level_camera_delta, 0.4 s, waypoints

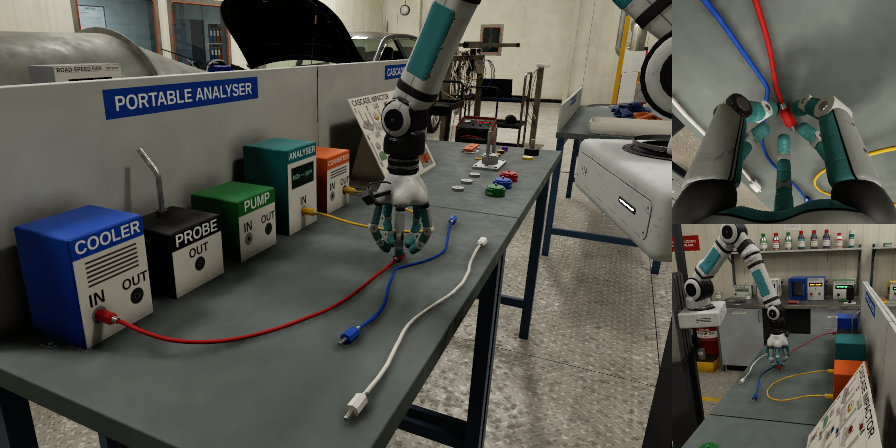R 130 381 996, 0 100 0, 18 0 98, 37, tips 0 -26 146, 25 -8 147, 16 22 147, -16 21 147, -26 -9 146. Base. Camera 419, 0 32 95, 100 0 0

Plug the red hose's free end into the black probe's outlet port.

R502518505500497501481t500510496i486504493m491488493r509488493l513504493 B500500500
